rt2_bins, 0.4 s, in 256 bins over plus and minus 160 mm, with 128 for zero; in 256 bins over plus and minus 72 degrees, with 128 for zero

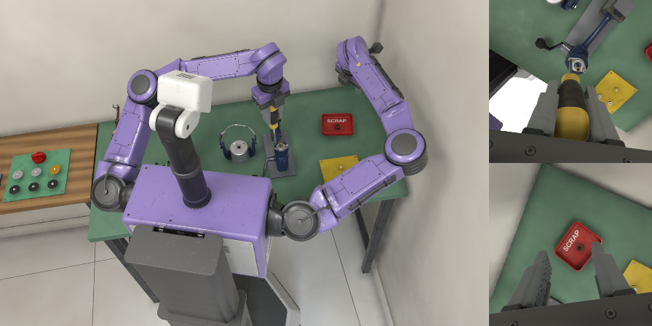R 599 -341 227, 36 -6 -93, -58 -80 -17, 48. L 385 -123 293, 0 -1 -100, 68 -73 0, 30. Base. Camera -450 -303 1281, 55 19 -82, 19 -98 -9

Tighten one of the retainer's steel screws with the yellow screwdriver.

0 128 128 128 128 128 128 124 128 128 130 127 128 59 254 128 128 128
